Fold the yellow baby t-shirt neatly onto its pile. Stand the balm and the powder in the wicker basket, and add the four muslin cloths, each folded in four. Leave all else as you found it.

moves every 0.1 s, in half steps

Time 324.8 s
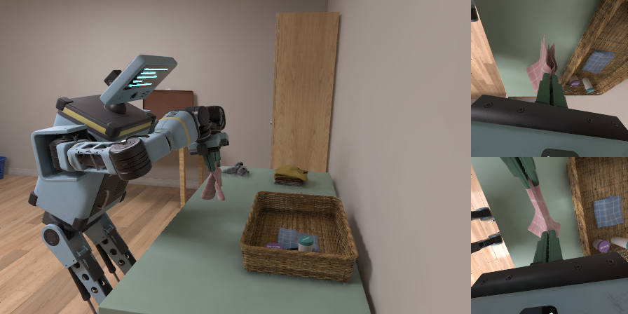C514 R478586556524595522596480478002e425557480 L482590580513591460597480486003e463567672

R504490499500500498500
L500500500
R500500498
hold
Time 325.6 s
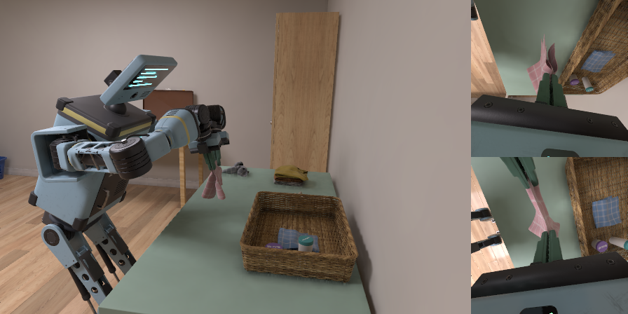C514 R478585556525594522596480478002e426556481 L482590580513591460597480485003e463567673

hold
hold
hold
hold
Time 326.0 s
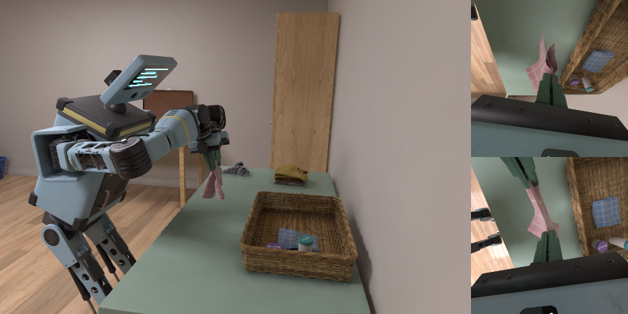C514 R478585556525594522596480478002e426556481 L482590580513591460597480485003e463567673

hold
hold
hold
hold
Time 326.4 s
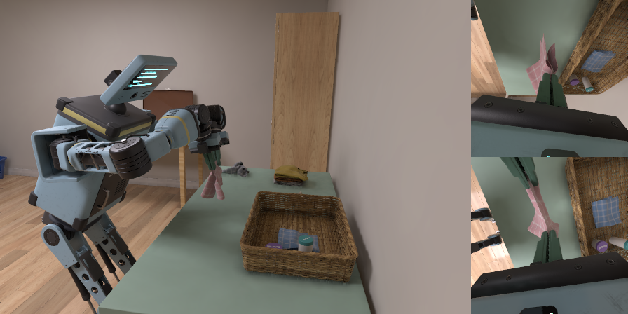C514 R478585556525594522596480478002e426556481 L482590580513591460597480486003e463567673

hold
hold
hold
hold
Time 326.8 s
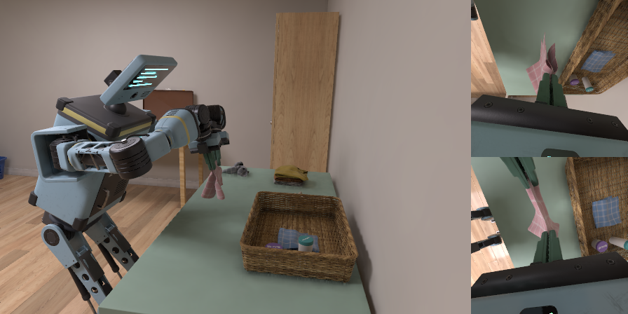C514 R478585556525594522596480478002e426556481 L482590580513591460597480486003e463567673

hold
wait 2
B501500500
B508502500
B520506500
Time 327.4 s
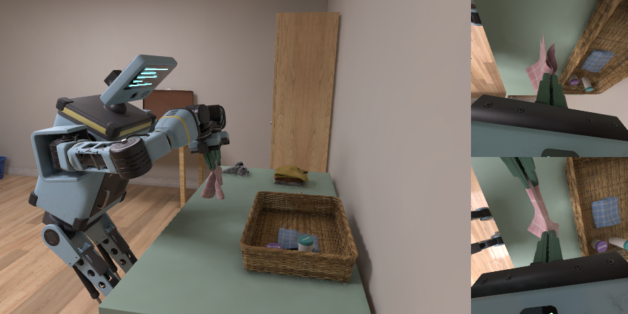C514 R479585556525594522595480478002e427556481 L482589580513591460597479485003e464567673

B534510500
B546514500
B555516501
B559517501
